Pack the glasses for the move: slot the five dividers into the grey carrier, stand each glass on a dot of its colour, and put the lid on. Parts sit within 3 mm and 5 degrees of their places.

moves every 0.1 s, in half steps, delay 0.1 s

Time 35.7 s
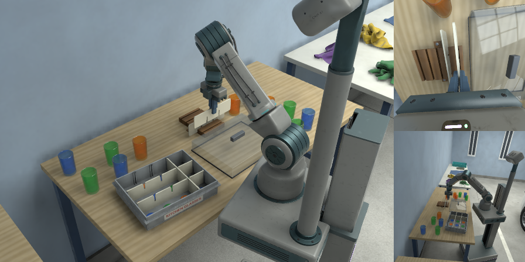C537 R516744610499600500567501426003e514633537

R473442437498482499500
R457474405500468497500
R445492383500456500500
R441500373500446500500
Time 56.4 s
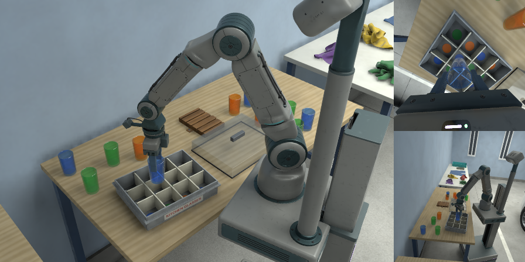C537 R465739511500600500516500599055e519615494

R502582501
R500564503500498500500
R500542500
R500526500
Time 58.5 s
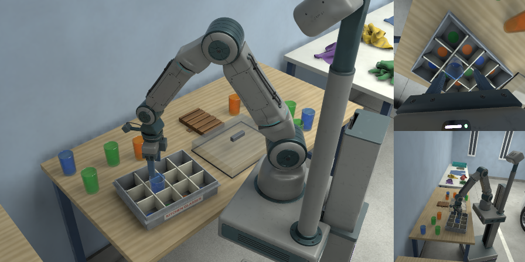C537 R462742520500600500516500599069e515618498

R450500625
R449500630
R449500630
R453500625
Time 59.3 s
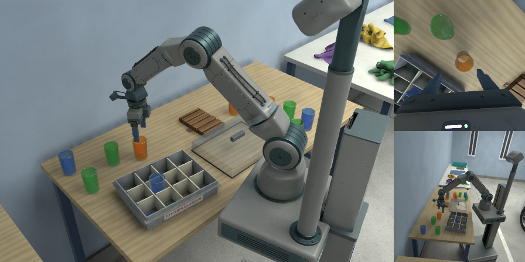C537 R444743565500600499516501599084e501635521

R497526510
R498514503
hold
hold
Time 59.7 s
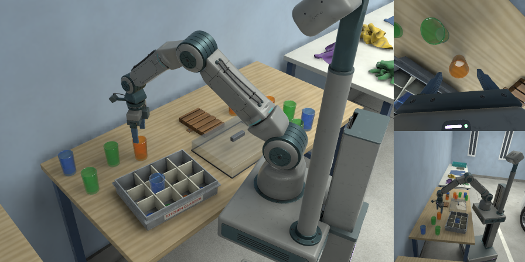C537 R444747567500600500516500599084e500637522

hold
hold
R500510500
R498522499
R498536499
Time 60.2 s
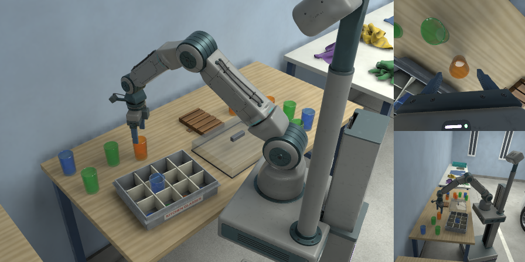C537 R444748567500600500516500599084e499638523

R498542499
R500540500
R500530500
R500516500
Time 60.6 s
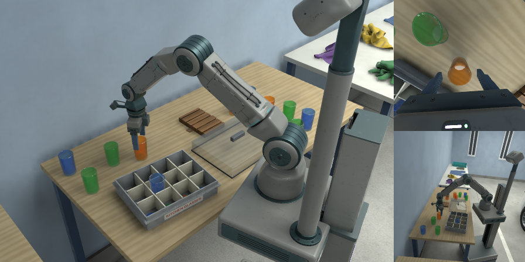C537 R443756567500600500516500599084e496642524

hold
hold
hold
hold
R500500500500500500465
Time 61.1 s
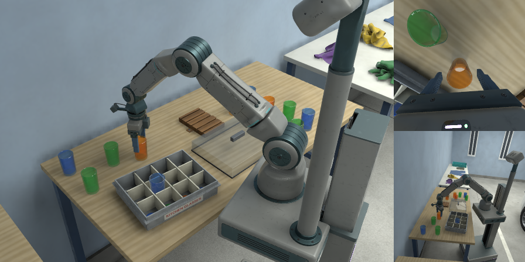C537 R443757567500600500516500599084e496643525

hold
hold
hold
R500490500
R500472500500500500492
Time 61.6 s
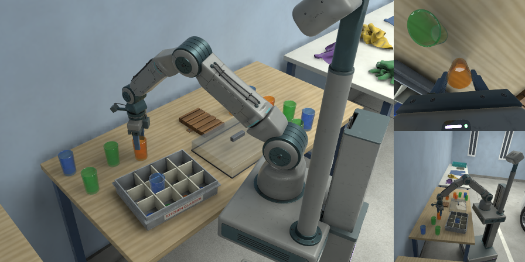C537 R443757567500600500516500599055e496642525

R500438500
R501402498e528456473
R505382484
R512384461
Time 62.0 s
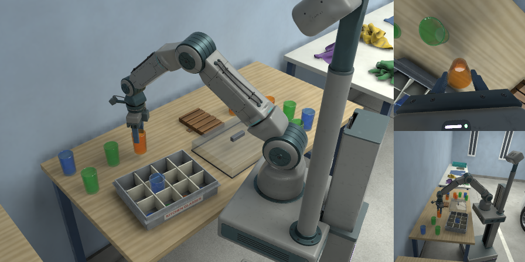C537 R443743567500600500516500599055e502634520

R522410429
R531446396
R537476372
R537492365
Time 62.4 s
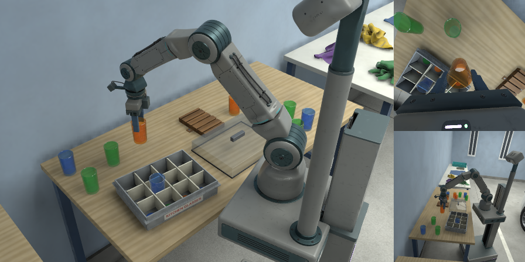C537 R448727550500600500516500599055e512621507

R534504383
R526514409
R515526444
R507534470
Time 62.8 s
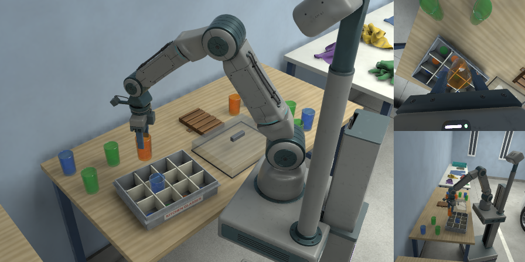C537 R454729528500600500515500599055e518617499

R503530490
R501516498
hold
hold
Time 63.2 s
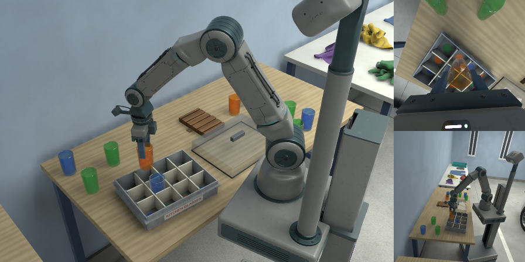C537 R455734525500600500516500599055e516618499

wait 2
R500516500
R500538500
R498568499
R498586499
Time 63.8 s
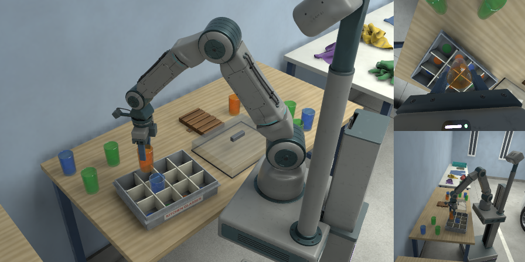C537 R455739525500600500516500599055e512621500

R501582498
R503564500
R502540501
R502526501
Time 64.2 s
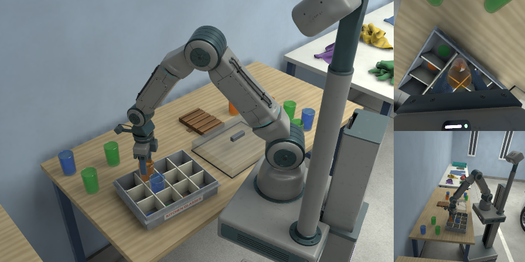C537 R455754525500600500516500599055e504627503

R500512500
hold
hold
hold
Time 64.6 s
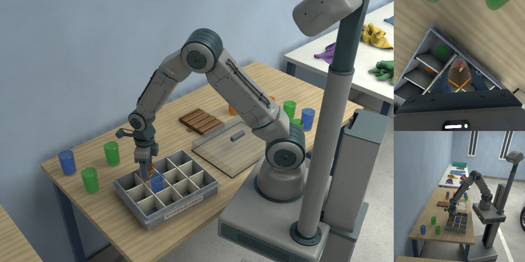C537 R455756525500600500516500599055e503628503

hold
R498502499500500500514
hold
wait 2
R502488501
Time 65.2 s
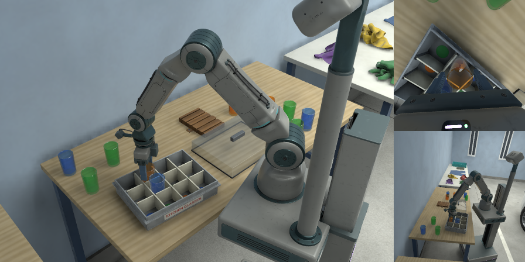C537 R455757525500600500516500599069e503628503

R502472501
R498448503
R491428508
R469432524
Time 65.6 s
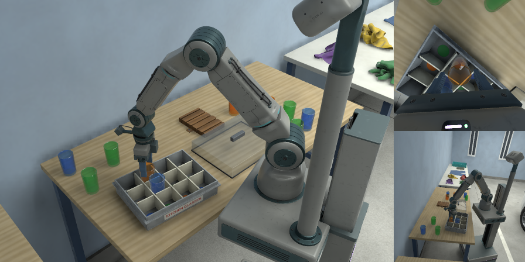C537 R454749526500600500515500599069e508624502

R441458548
R414484573501500498515e451544525
R398496586e435564536
R392500589500500500500e431578545
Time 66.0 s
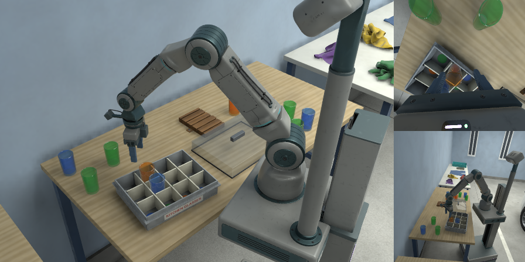C537 R441742537501600500515500599083e501630506

R392500589
R407504580
R430510560
R455520536
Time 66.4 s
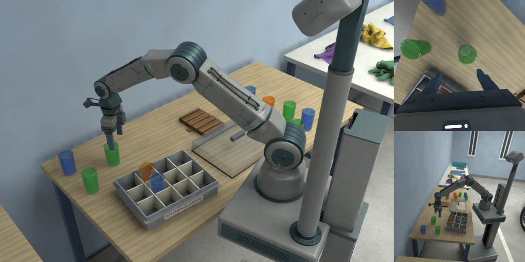C537 R421742554501600500516500599084e489647516

R476528519
R488528509
hold
hold
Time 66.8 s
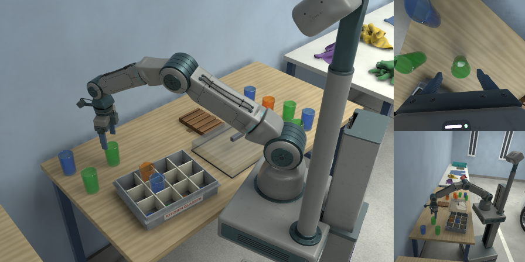C537 R416747558501600500516500599084e486653519

hold
hold
hold
R503510502
R505522504
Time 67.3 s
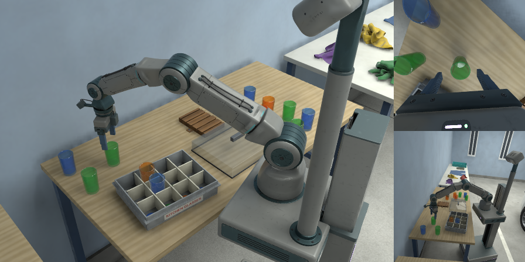C537 R416747558500600500516500599084e486653519

R505538504
R503544502
R503542502
R502530501
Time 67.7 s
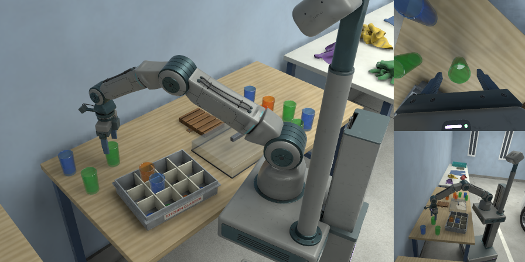C537 R417755558500600500516500599084e485657520

R500516500
hold
hold
hold
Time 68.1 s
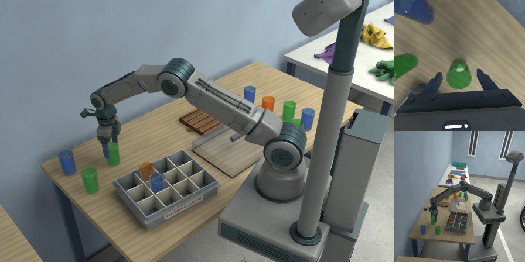C537 R417758559500600500516500599084e484658520

hold
R500500500500500500466
hold
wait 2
R500490500
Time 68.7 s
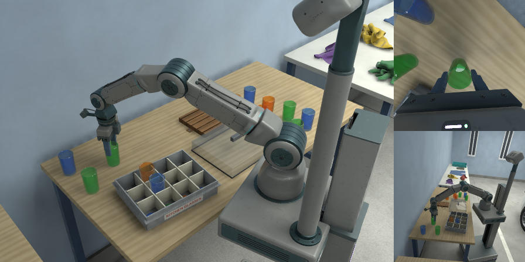C537 R417758559500600500516500599055e484658520

R500476500500500500492
R500448500
R501416498
R506394492
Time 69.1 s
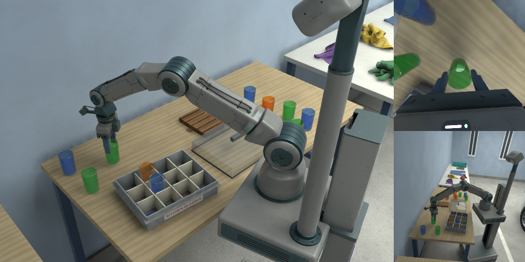C537 R417751559500600500516500599055e487653519

R518388483
R536404462
R557430441
R575462421
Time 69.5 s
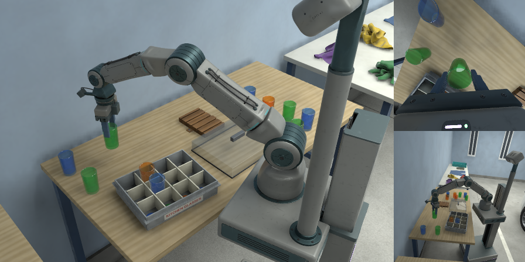C537 R422730553500600500516500599055e496638513

R586484412
R591496406
R592498404e567436445
R592498404
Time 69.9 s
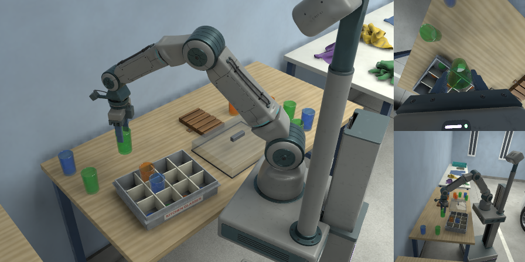C537 R439727535500600501516500599055e510622502

R591498406
R591500406
R591500406
R589500409
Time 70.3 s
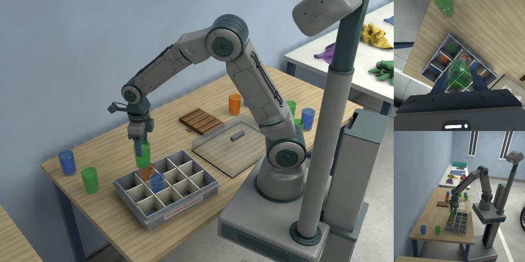C537 R458727515500600501516499599055e525612493

R581500416
R566506432
R544516455
R524526475
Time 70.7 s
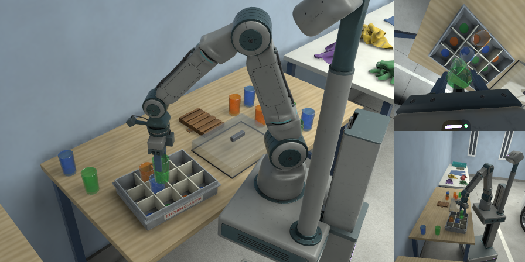C537 R473728499500600501515499599055e535608489

R511532488
R505526494
hold
R500502500
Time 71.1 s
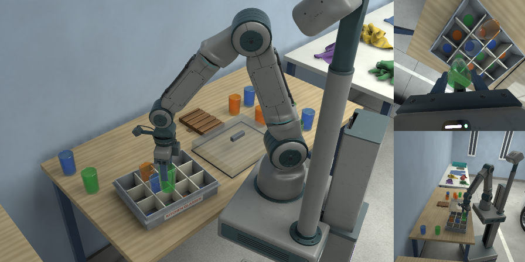C537 R475734497500600500515500599055e533609489

hold
hold
hold
R500516500
R499538502
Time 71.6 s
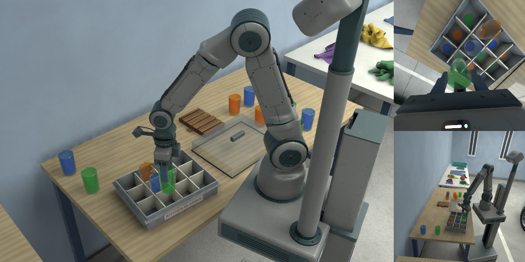C537 R475735497500600500516500599055e532609489

R499568502
R499586502
R502582501
R502564501
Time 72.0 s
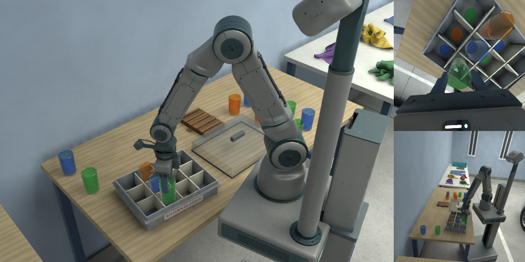C537 R475750497501600500516500599055e518616489

R502540501
R501526498
hold
R500502500
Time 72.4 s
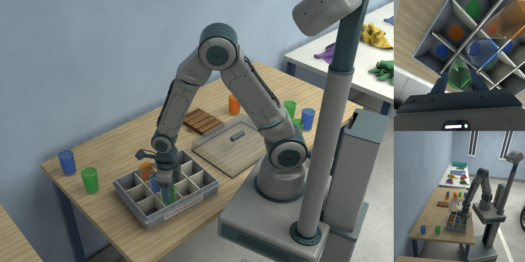C537 R475757497500600500515500599055e513619490

hold
hold
hold
R500502500500500500514
hold
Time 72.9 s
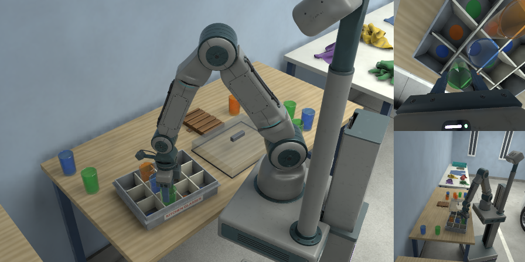C537 R475757497500600500516500599066e513619490

hold
hold
R500490500
R500472500
R496450502
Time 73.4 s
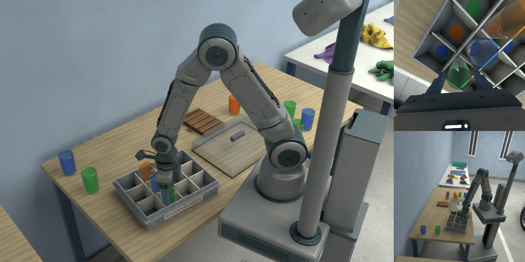C537 R475756497500600500515500599069e515618490

R489428504
R467432510
R434454520
R400482532498500499515e453526502
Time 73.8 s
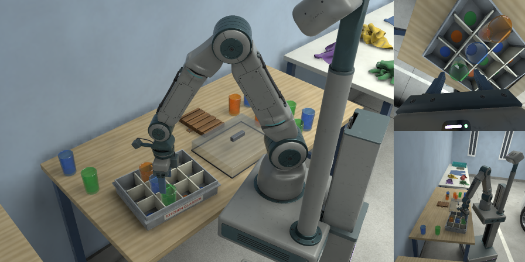C537 R471743499500600500516500599069e521614490

R375496539e428544506
R367500540500500500500e419554511
R366500541
R365500543
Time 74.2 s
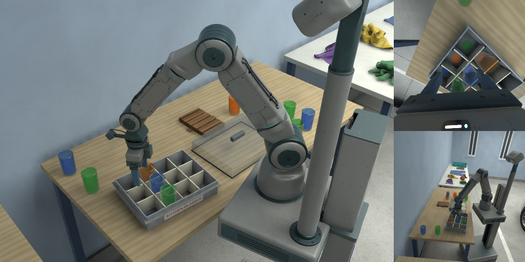C537 R446742506501600500516500599084e506624492

R365502543
R366500541
R371500541
R392504533
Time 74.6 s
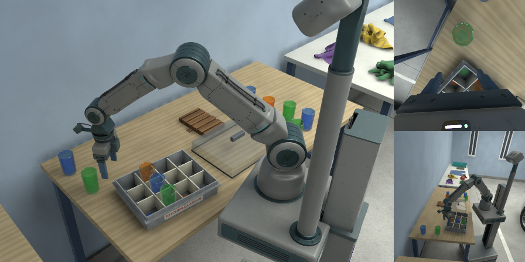C537 R418742515501600500516500599084e489641497

R422512524
R452520514
R477528507
R489526504
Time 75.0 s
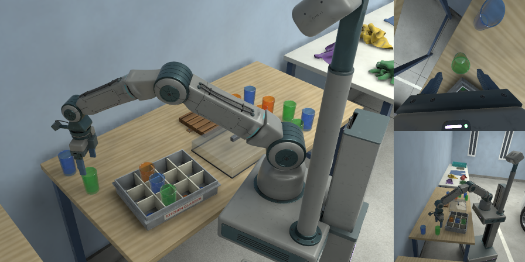C537 R404745520501600500516500599084e482653500

hold
R500502500
hold
R500500500
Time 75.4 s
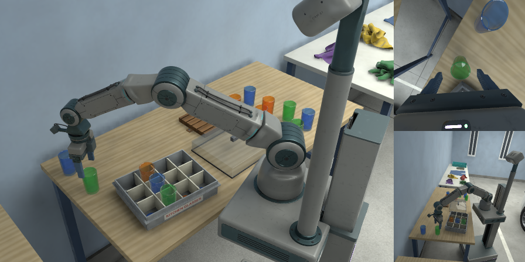C537 R403747520501600500516500599084e481654501

hold
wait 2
R503510502
R504522505
R504536505
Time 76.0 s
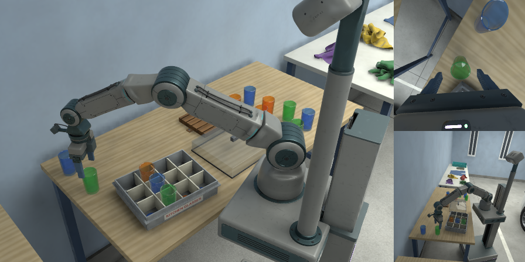C537 R403748520500600500516500599084e481655501

R502542504
R502540501
R502530501
R500516500
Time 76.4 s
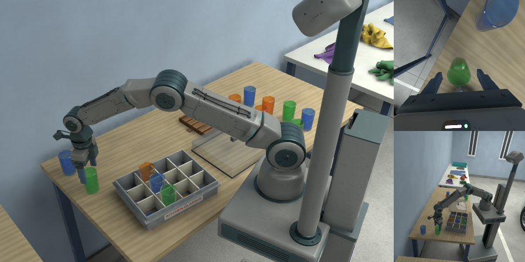C537 R404756521501600500516500599084e479659502

hold
hold
hold
hold
R500500500500500500465
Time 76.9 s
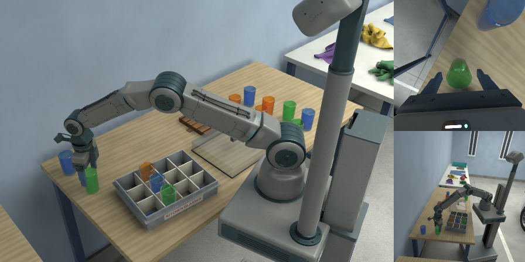C537 R403758521500600500516500599084e479659502

hold
hold
hold
R502492501
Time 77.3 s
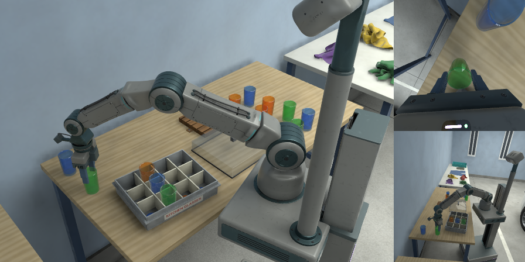C537 R403758521500600500516500599055e479659502

R502476501500500500492
R500444500
R500408500
R510388497
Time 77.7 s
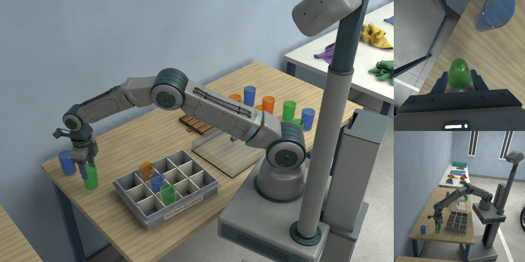C537 R403748521500600500516500599055e482654501

R529386495
R560406490
R592436487
R618466484
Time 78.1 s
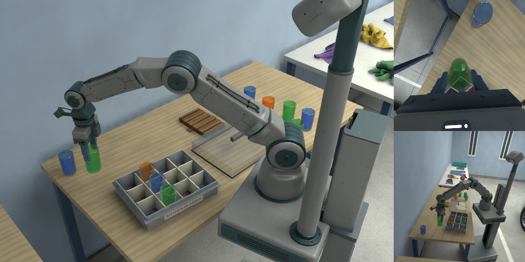C537 R414729519500600500516500599055e493637499

R627486481
R613502483
R584516488e546460485
R550528493
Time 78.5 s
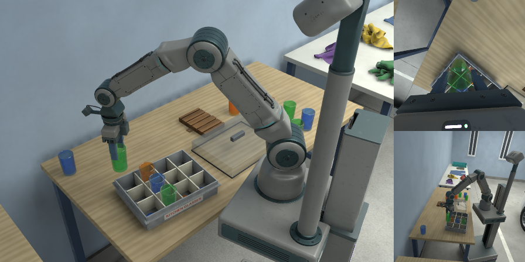C537 R437728516500600500516500599055e508622496

R525534497
R511530498
hold
hold
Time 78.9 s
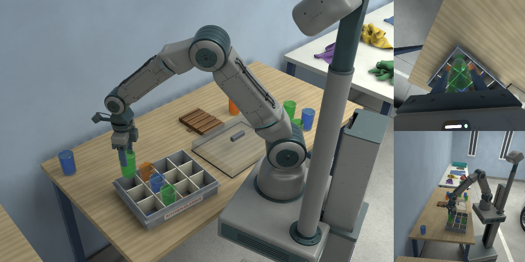C537 R441734515501600500516500599055e508622495

hold
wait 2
R500516500
R498538499
R498568499
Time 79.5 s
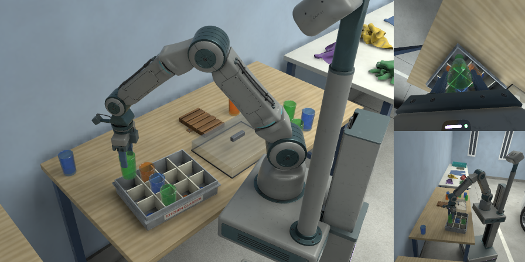C537 R441737515500600500516500599055e506624496

R497586500
R502582501
R502564501
R502540501
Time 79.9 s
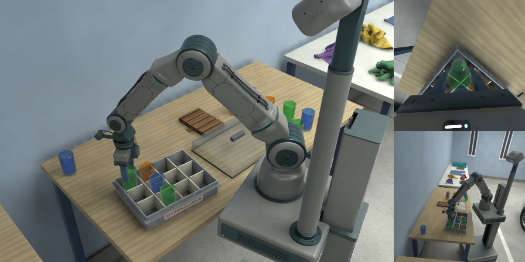C537 R440753515501600500516500599055e498631497

R500526500
R500512500
hold
hold
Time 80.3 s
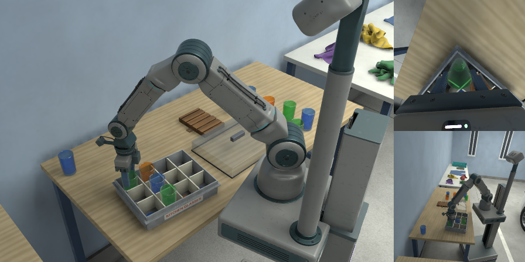C537 R440757515500600500516500599055e497633498

hold
hold
R500500500500500500514
hold
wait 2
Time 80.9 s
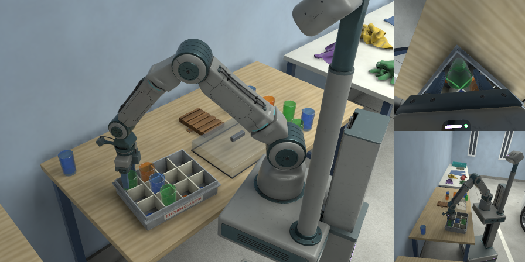C537 R440757515500600500516500599069e497633498

R500490500
R500474500
R505450504
R510428510
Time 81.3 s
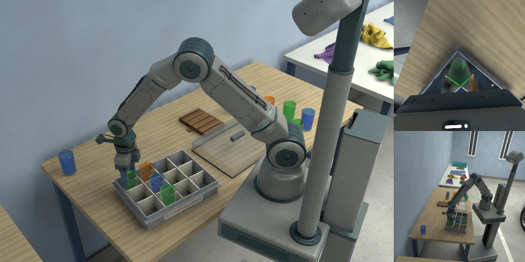C537 R441752515500600500516500599069e499630497

R524430531
R545456559
R566482588501500498515
R579494605
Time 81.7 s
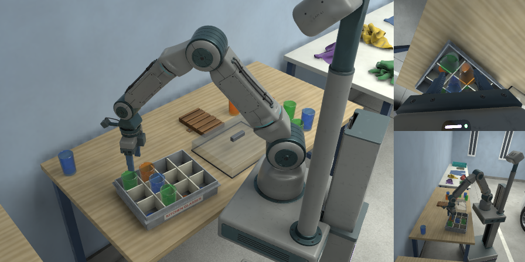C537 R449742526500600500516500599074e508623502

R585498612
R589500615
R589500615
R589500615
